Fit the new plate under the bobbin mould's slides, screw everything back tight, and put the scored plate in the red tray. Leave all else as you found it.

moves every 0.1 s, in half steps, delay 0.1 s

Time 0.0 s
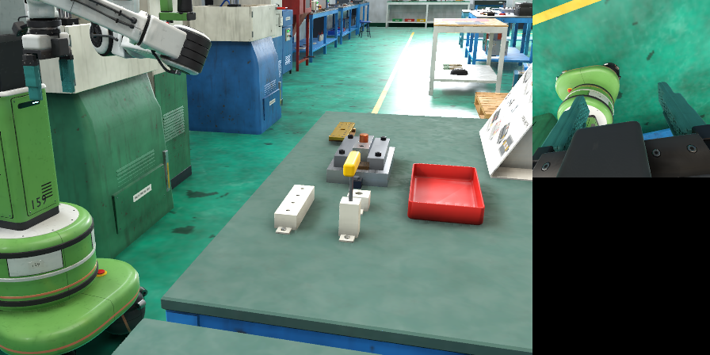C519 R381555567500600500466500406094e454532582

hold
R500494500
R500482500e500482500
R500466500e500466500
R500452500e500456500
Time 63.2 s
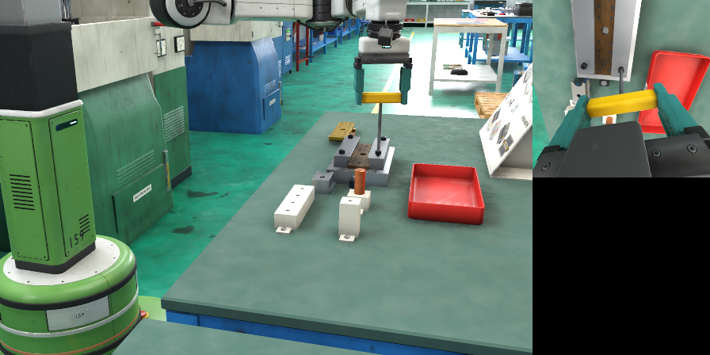C519 R560557550500600500600500508083e536511627

R498482500498558500500
R500492502498590500500
R500500502500606500500
R500500502502608500500
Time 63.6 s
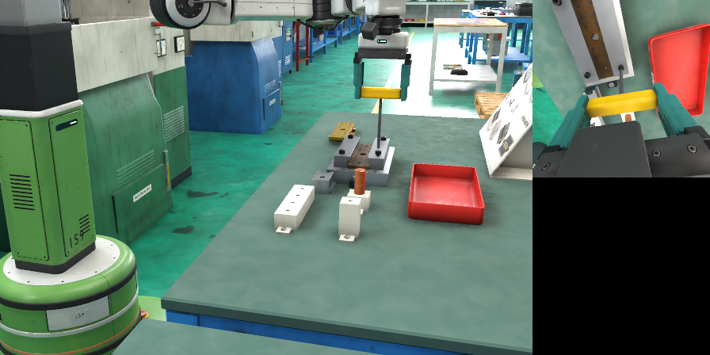C519 R560555550500600499595500470083e536510627

R500500500502606500500
R500498500500606500500
R500498502500608500500e500494500
R500498502500608500500
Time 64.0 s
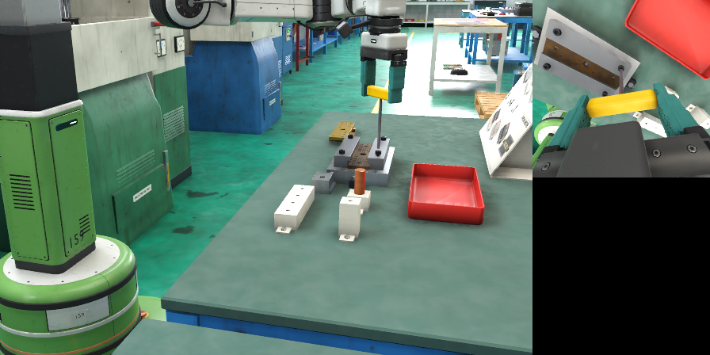C519 R560555550500600500536500407083e536511627

R500500500500608500500e500492500
R502500500500608500500
R502498500500608500500
R502500500500608500500
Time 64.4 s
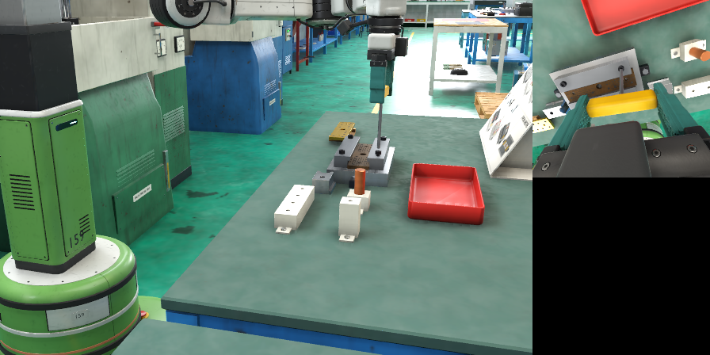C519 R560555550500600500466500406083e536510628

R500500500500608500500
R500498500500608500500
R500498500500608500500
R500500498500608498500e500496500
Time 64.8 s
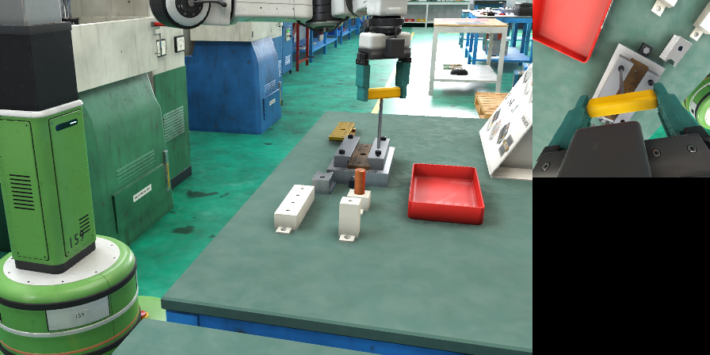C519 R560555550500600500405499469083e536511627

R500500498500608498500
R500498498500608500500e500490502
R500498498500608500500
R500498500500608500500
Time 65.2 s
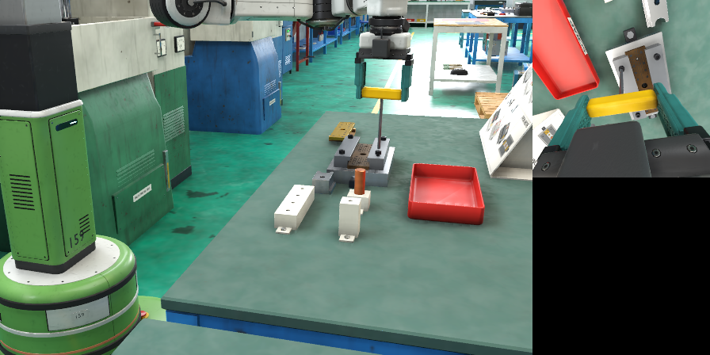C519 R560555550500600500412500547083e536510627

R500500500500606500500e500498500
R500500498500606500500
R498498498500608500500
R498498500500608500500e500496500
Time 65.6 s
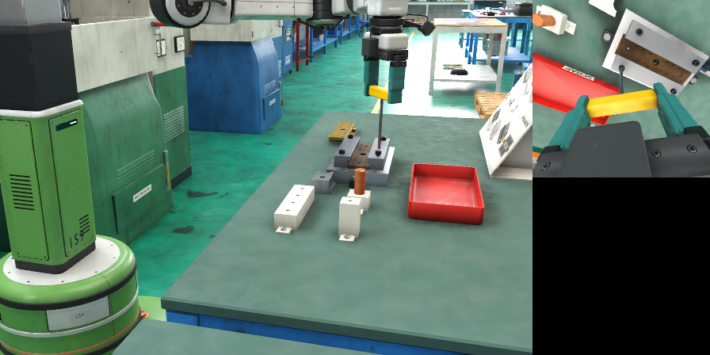C519 R560555549500600500463500593083e536510627

R498498500500608498500
R498500500500600500500
R498500500500564500500
hold
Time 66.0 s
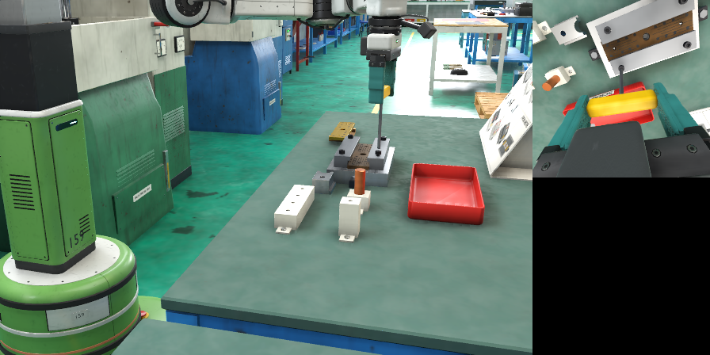C519 R560555549500600500540500592083e536510627

R500498500500504500500
hold
hold
R498504500
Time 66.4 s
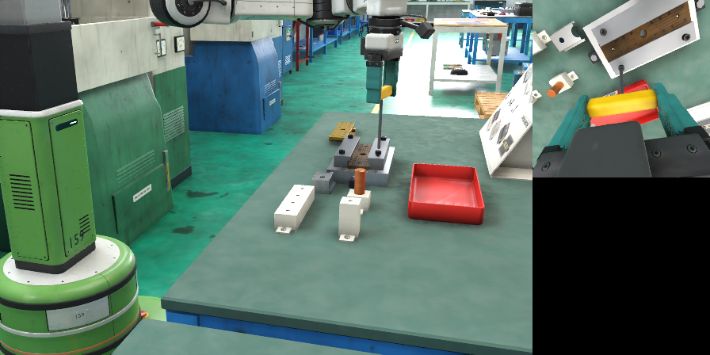C519 R560555549500600500549500587083e536510627

R498510500e500496500
R500512500500492500500
R500510500500478500500
R500506500498444500500
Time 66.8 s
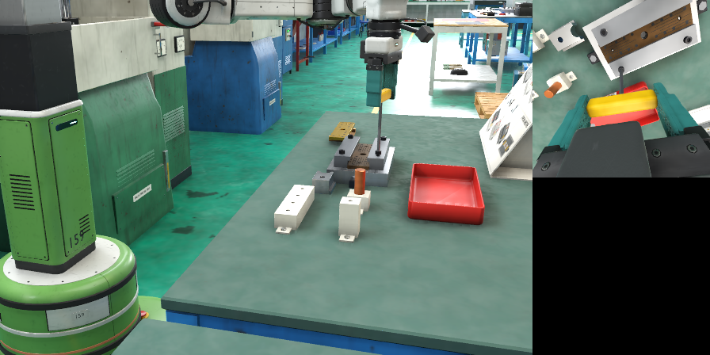C519 R560557549500600501545500589083e536510627

R500502500498412500500e498506504
R500502500498394500500
R500502498500390500500
R502502500500390500500e500502500
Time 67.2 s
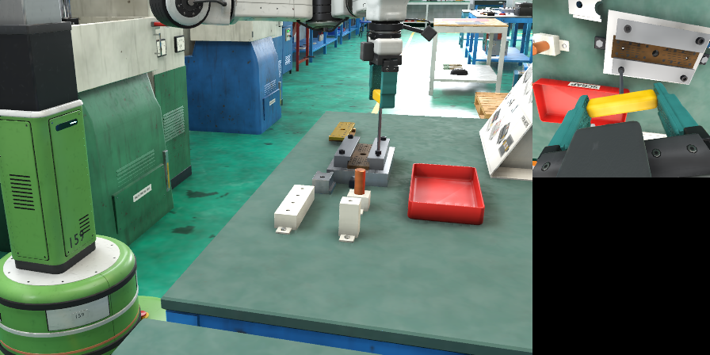C519 R560557550500600500492500600083e536511627

R502502500498392500500e498490506
R500502500498392500500
R500502500500390500500e500494500
R500502500500390500500
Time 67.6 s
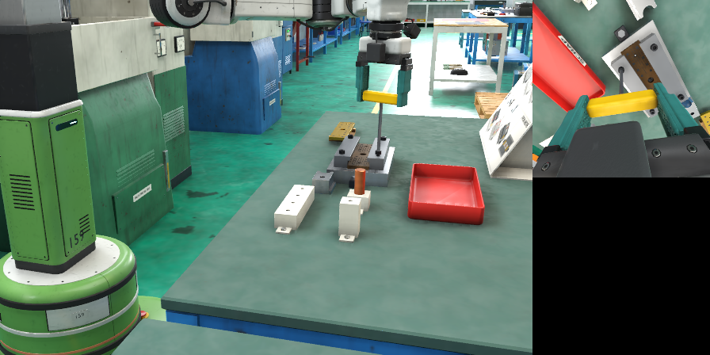C519 R560557550500600500422500563083e536510627

R500502502500390500500
R500502502500390500500e498508504
R498502502500390500500
R498502500500392500500e500500500
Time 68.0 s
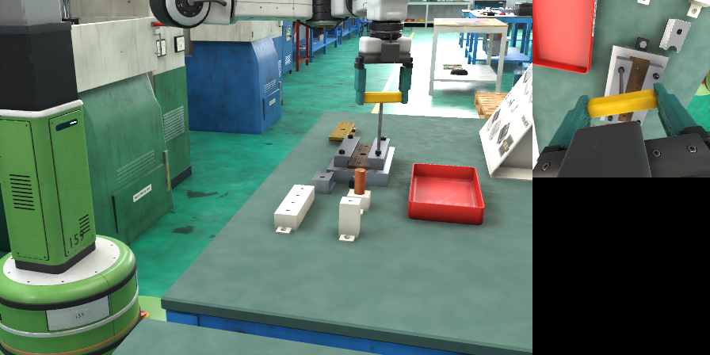C519 R560557550500600500401500486083e536511628

R498502500500392500500
R498502500500390500500
R498502500500390500500e500508498
R498502500500392500500
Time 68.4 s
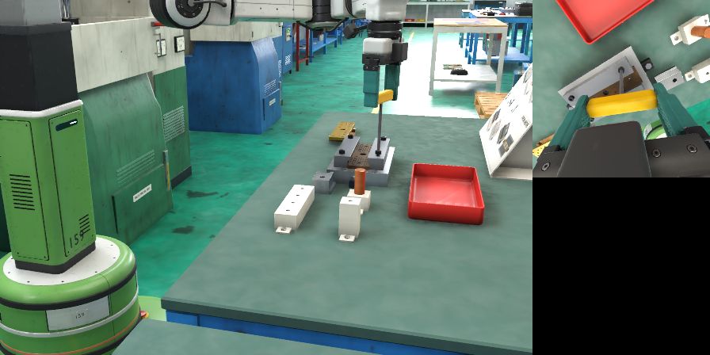C519 R560557550500600500451500413083e535512628

R498502500500392500500e500502500
R498502500498390500500e500496500
R498502500498390502500e500490500
R498502500498392502500
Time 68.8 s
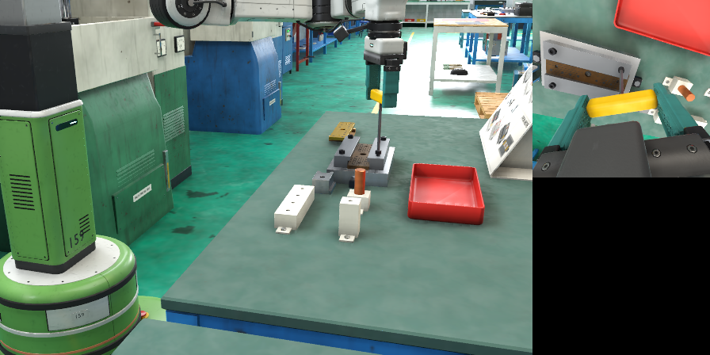C519 R560557550501600500520500402083e535511628

R498502498500392500500
R498502498500390500500e500504500
R498502498498390502500
R500502498498392502500e500498500
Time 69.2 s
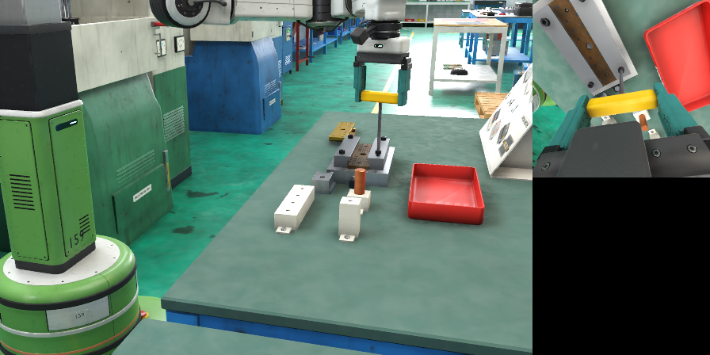C519 R560557550500600500590500457083e536511627

R500502498500400500500e500490502
R498502498500436500500
R498502500498476500500
hold
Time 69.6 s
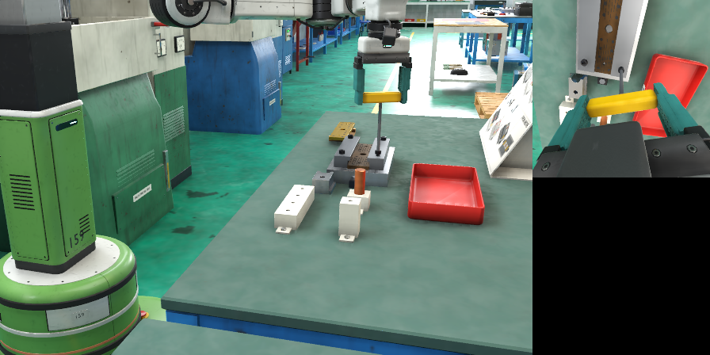C519 R560557549500600500599500514083e536510627

hold
R500492498500514500500
R500480500500528500500e502506494
R500466508500536500500e500508498
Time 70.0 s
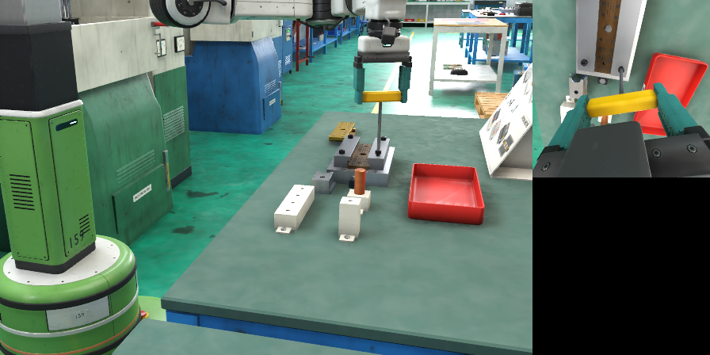C519 R560556549500600500600500508083e536510627

R504462522500538500500e496506508
R511472550500540500500e486516526
R519486578500540500500e473528546
R522496594500538500500e463524559
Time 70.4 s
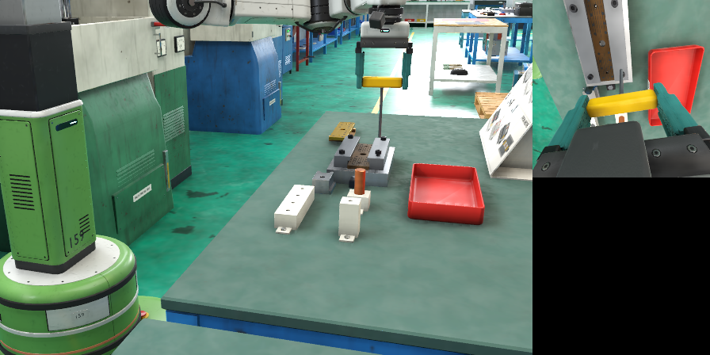C519 R562550557500600500598500479083e534513630

R524502598500538500500e459510563
R522508596502538500500e459500559
R521514586502538500500
R513524556500538500500
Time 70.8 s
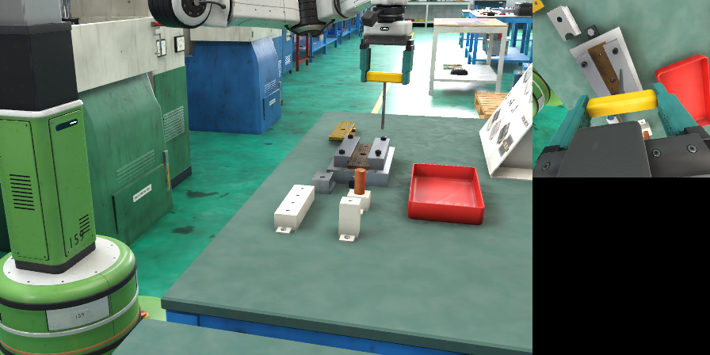C519 R566550575500600499590500456083e526516643

R506532528500544500500e482500522
R502522510502566500500e492500510
R500506504500588500500
R500500500500598500500
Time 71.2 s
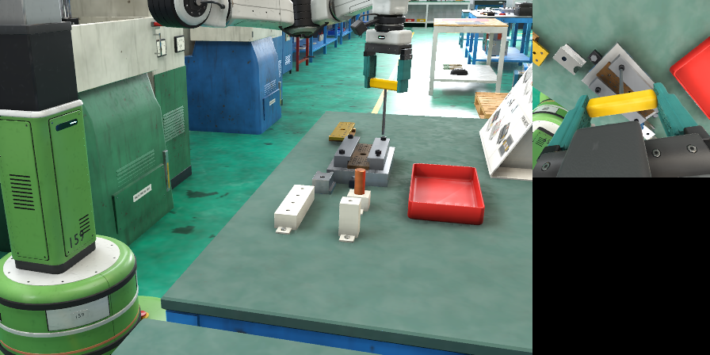C519 R568556584500600500560500420083e521517649

R502498500500602500500
R502498500500602500500
R500498500500602500500
R500498500500602498500
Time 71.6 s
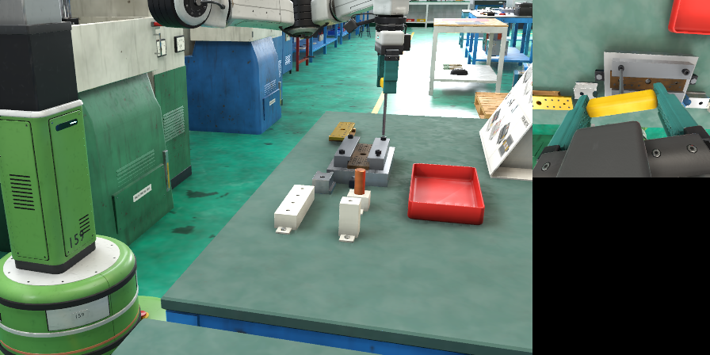C519 R569556584500600500489500401083e521517649

R500500500500602498500
R500500500500602500500
R502498500500602500500
R502498498500602500500
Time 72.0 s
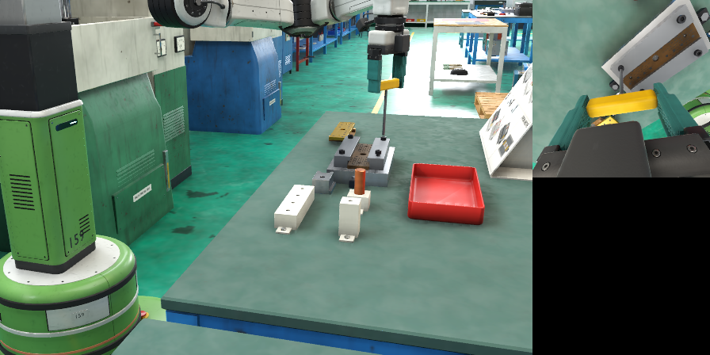C519 R569556584500600500423500436083e521517649

R500500498502602500500
R500500498502602500500e504506494
R500498500500602500500
R500498500500600500500
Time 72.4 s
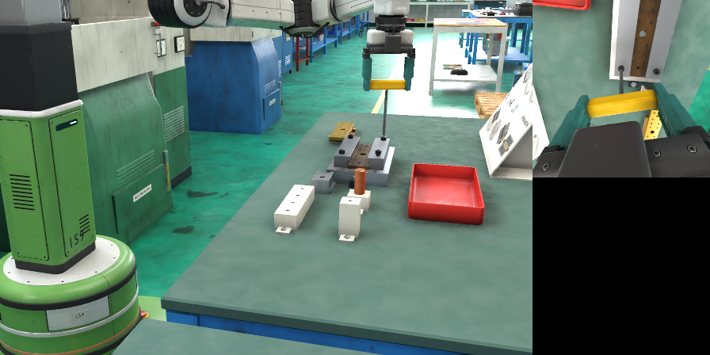C519 R569556583500600500400500507083e522517648

R500498500500600500500
R500500498500602500500
R500500498500602500500
R498498498500602500500
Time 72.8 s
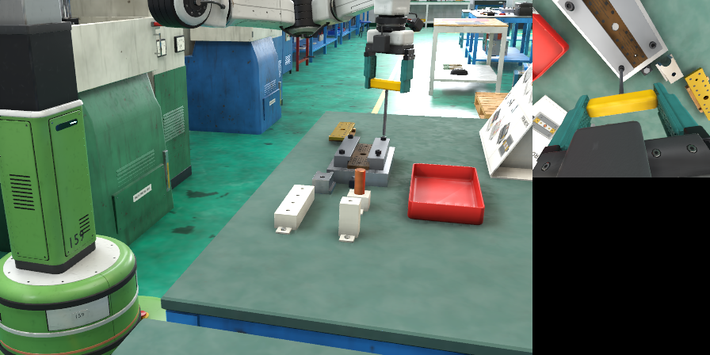C519 R569556583500600500432500573083e522517648

R498498498500602500500
R498500500500602500500
R498500500500596500500
R500498500498560500500
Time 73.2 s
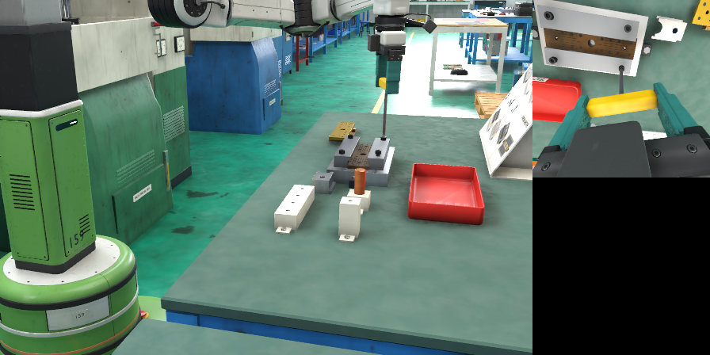C519 R569556583500600501501499600083e522516648

R500498500
R500500500500502500500
hold
hold
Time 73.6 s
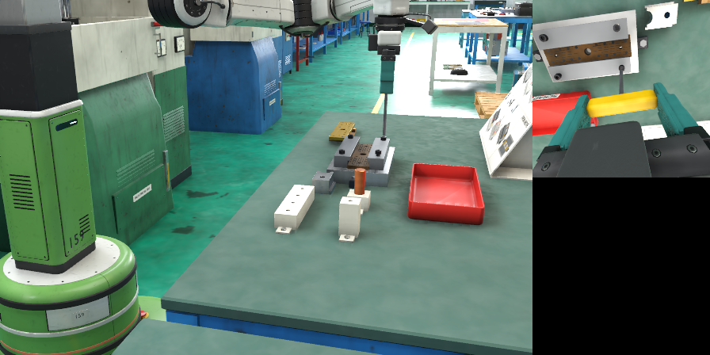C519 R569556583500600500519500598083e522516648

R498504500500502500500
R498508502
R500512502500494500500
R500510500500478500500e498502502
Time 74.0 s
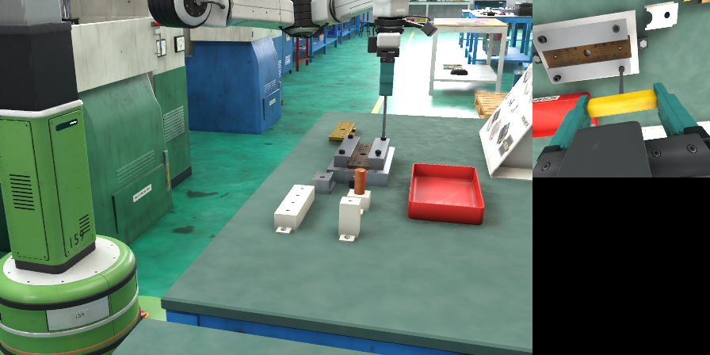C519 R569557583500600500519500598083e522517648

R500508500500444500500e500498500
R500502500500410500500e500502500
R500502500500394500500e500500500
R500502500500390500500e500498500
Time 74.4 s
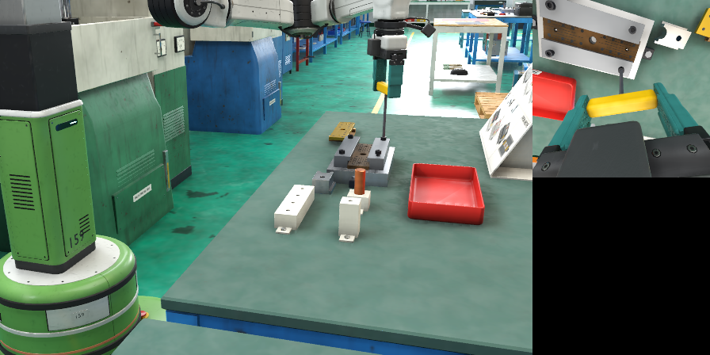C519 R569558583500600500471500596083e521517649

R500502500500390500500
R500502502500390500500e500510498
R500502502500392500500e498494504
R500502502500392500500
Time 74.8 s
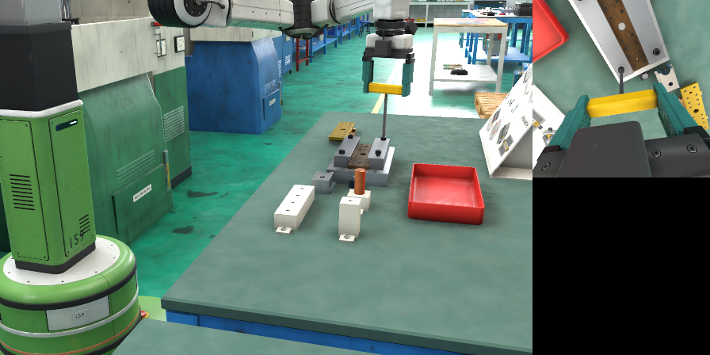C519 R569558584500600500410500544083e521518648

R500502502500390500500e498504502
R500502500500390500500e500502500
R500502502500390500500e500498500
R498502500500390500500e500498500
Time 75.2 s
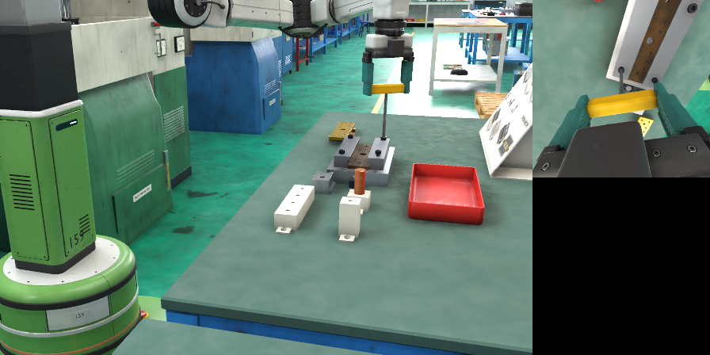C519 R569558584500600500406500465083e521517649

R498502502500392500500
R498502500500392500500e500498500
R498502500500390502500
R498502500500390502500e500502500
